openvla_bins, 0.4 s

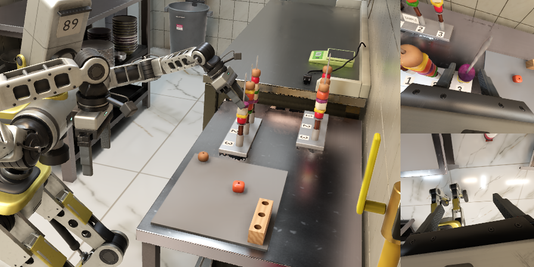R -229 50 1043, -5 89 46, -14 45 -88, 110. L 144 -107 1584, 65 75 16, -29 43 -85, 52. Base. Camera 812, 5 -89 -46

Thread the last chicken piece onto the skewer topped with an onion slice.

128 128 128 128 128 128 255 117 126 130 128 128 128 119 128 128 128
